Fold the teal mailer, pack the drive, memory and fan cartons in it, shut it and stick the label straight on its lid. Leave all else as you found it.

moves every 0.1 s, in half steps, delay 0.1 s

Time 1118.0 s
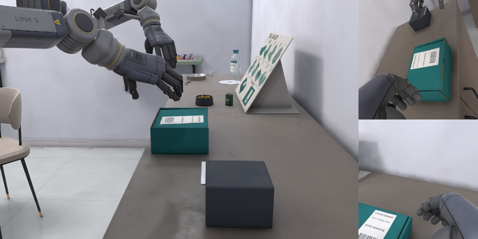C515 R484540466514581557599486495080t515499624i521594626m504594625r488595621l473595607e408499376 L479538554499600499450500586061t515491624i521415626m504415626r487416622l472413609e410513618

R525516540480496513500 L506504502
R529520546475496514500e566450535
R528520548473496515500
R526520547473496515500
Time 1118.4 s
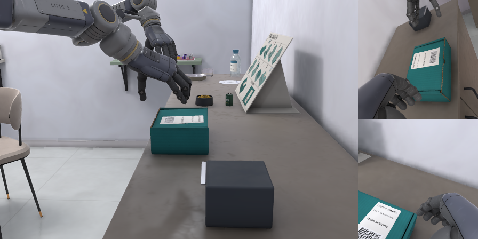C515 R489543474504590543600495500080t515499624i521594626m504594625r488595621l473595607e423491384 L479538554499600499450500586061t515491624i521415626m504415626r487416622l472413609e410513618

R526520547473496515500
R528520548474496516500e554466564
R530520549474496516500e550470569
R530520549473496515500e543476571
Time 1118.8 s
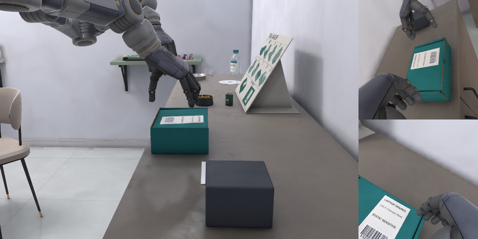C515 R494547484491597524600508503080t515499624i521594626m504594625r488595621l473595607e439484400 L479538554499600499450500586061t515491624i521415626m504415626r487416622l472413609e410513618

R528524548473496515500
R526526547475496514500
R519532533483496510500
R511540515491498505500
